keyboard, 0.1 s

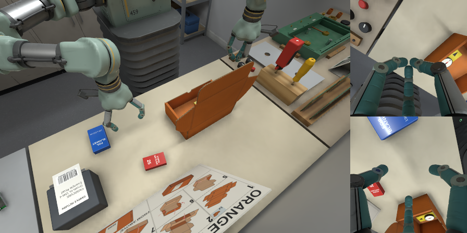R -169 472 310, 1 100 0, 46 0 89, 87, tips 0 -52 147, 44 26 147, -44 26 147. L 252 423 567, 0 100 0, 24 0 -97, 6, tips 0 11 147, 9 -5 147, -9 -5 147. Base. Camera 578, 1 84 55, 100 -1 0

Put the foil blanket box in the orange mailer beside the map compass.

R> a22 s9 q5 z7 thumb 0 -1 0 index 2 1 0
